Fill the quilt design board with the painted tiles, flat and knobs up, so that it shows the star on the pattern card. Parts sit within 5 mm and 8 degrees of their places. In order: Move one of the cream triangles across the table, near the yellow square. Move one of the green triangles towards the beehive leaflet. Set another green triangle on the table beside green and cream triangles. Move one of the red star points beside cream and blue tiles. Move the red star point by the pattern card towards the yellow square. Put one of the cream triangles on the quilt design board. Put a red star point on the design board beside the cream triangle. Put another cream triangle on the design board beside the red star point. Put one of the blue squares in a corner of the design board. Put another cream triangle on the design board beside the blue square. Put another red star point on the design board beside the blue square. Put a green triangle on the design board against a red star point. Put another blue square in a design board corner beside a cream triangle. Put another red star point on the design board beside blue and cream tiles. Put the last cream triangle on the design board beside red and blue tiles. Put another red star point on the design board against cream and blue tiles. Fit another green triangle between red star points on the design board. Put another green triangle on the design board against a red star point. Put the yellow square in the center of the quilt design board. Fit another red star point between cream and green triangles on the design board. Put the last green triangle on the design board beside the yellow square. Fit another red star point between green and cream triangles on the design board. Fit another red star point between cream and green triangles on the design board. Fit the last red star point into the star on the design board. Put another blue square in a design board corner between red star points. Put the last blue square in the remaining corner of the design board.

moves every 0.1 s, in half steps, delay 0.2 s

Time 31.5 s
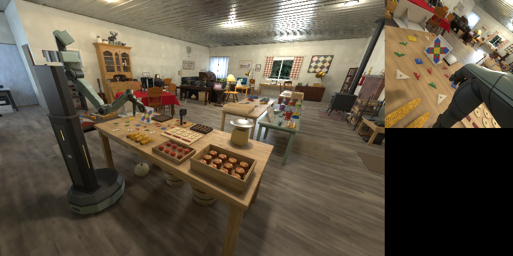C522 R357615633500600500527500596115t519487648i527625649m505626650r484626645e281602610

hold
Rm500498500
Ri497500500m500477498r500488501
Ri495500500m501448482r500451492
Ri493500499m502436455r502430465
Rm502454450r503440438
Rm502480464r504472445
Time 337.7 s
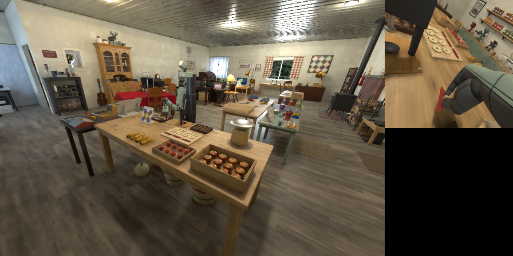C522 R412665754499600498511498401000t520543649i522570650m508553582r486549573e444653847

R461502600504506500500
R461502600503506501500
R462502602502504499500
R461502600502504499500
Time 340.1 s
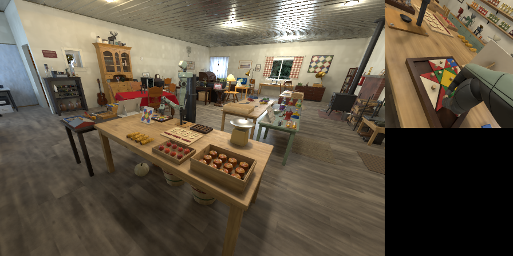C522 R388674815499600500491500400000t520543648i521570650m508553581r486549572e455659874

R505502496
R502502499
R500502500
hold
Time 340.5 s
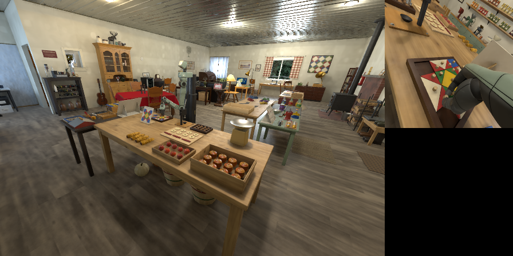C522 R389674814499600500491500400000t520543648i521570650m508553581r486549572e456659874

hold
R500498500t501503499i501497499r500500501
Rt500501500i500499500r500500501
Rt500499500i500501500r500500499
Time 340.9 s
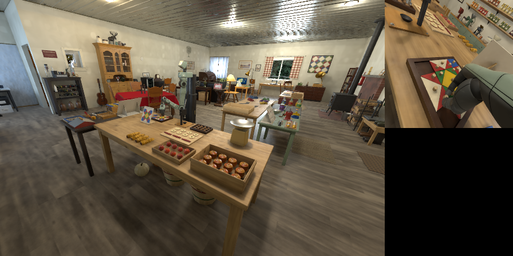C522 R389675814499600500491500400000t520543648i522570650m508553581r486549572e456659874

Rr500500499
Rt500499500i500501500
R500498500t500499500i500501500
Rt500497500i499503500
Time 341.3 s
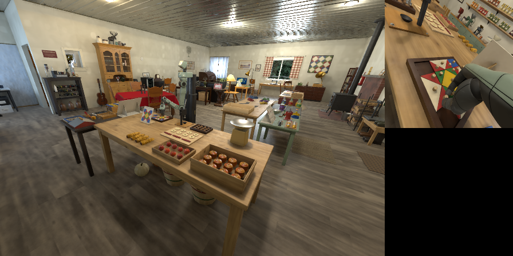C522 R389674814499600500491500400002t520541649i522571650m508553582r486549572e456659874

R500494500500502500500t500496500i499504500
R496474502t500496500i499504500m500500503r500499504
R488454507500506500500m500498504r500499506
R464458522500518500500i500502500m500500506r500499506
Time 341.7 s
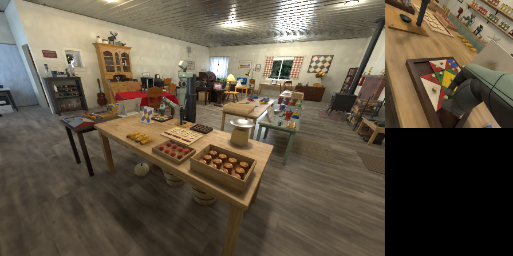C522 R389672814499600500490500400007t520538649i521575650m508553582r486549573e455659874

R440474537500530500500t500499500m500499504
R429486542500536500500m500500503r500500502
R429494542500538500500m500500502
R429498542500538500500
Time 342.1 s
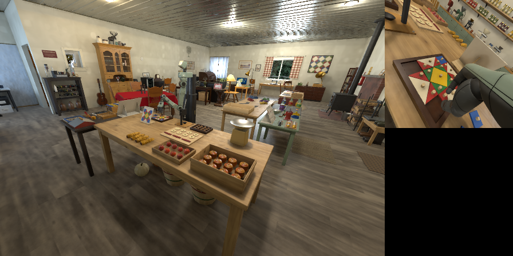C522 R378665821499600499471499404009t520536648i521577650m508552588r486548579e448659873

R429500542500536500500
R429502542501536502500
R429504542501536502500
R434508538501534502500
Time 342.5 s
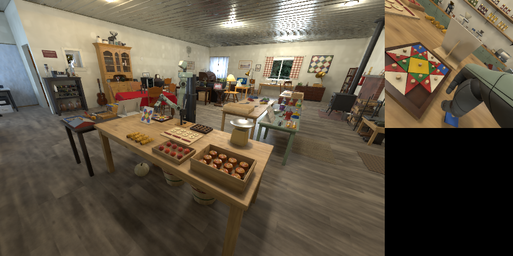C522 R362665831500600499446499416009t520536649i521577650m508552589r486548579e443658873

R445516533501530502500
R465530520501518502500
R485536506501508502500
R498526501
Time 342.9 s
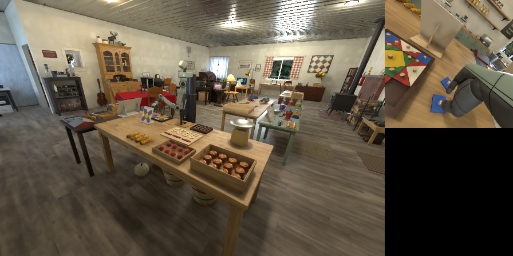C522 R351669838500600499430499429009t520536649i521577650m508552589r486548579e441657874

hold
hold
hold
R501518497
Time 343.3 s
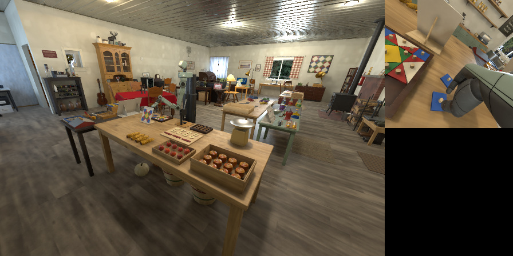C522 R350672838499600499429499430009t520536649i521577650m508552589r486548579e442658874

R500534496
R501534497
R500526500
R500516500
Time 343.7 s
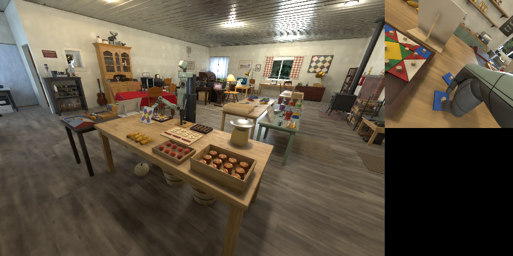C522 R350677837499600499429499430009t520536649i521577650m508552589r486548579e445658874

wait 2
Rt500501500i500499500
Rt500505500i500495500
hold
Rt500504500i501495500
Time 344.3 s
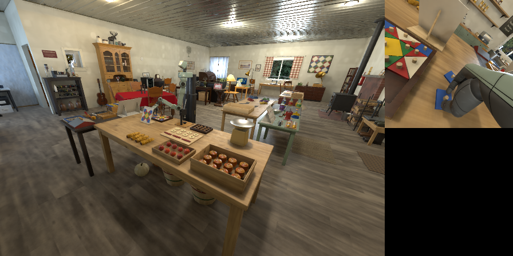C522 R350679837499600499429499430009t520536649i521576650m508552589r486548579e446658875

Rt500504500i501495500
Rt500504500i501495500
Rt500499500i500495500
Rt500502499i500497499
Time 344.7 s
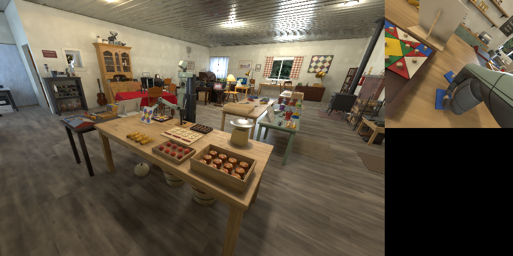C522 R350679837499600499429499430001t520541649i522570650m508552589r486548579e446658875

R500498500t500505498i500495498m500500497r500500497
R500478500t501507498i501497498m500499496r500500496
R504454498t501507499i501495499
R522442490500504500500m500500496r500500497
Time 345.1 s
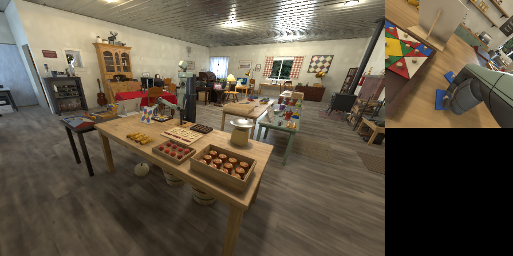C522 R350679837499600499429499430000t519541648i522568650m508552588r486548578e445658874

R545442483500510500500m500500496r500501497
R567458473500514500500i501494498r500501497
R583480466500516500500m500501497
R588494461501518497500r500501498
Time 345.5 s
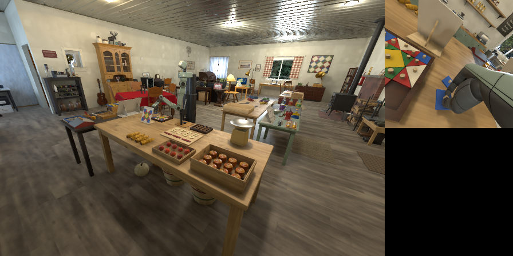C522 R357666835498600499425498434000t520542649i522569651m508552583r486549573e448659874

R586498462499518498500
R578500468499516498500
R565504474499514498500
R538516483499508498500
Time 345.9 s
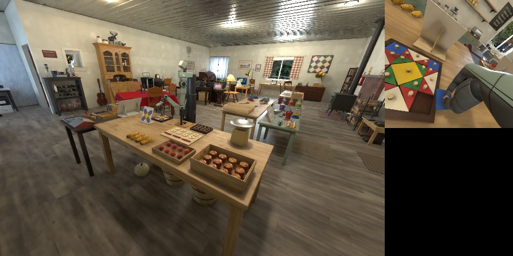C522 R376665826499600500417498444000t520542649i522569650m508553580r486550571e463660877

R515526494
R502520499
R499506498500500500500
hold
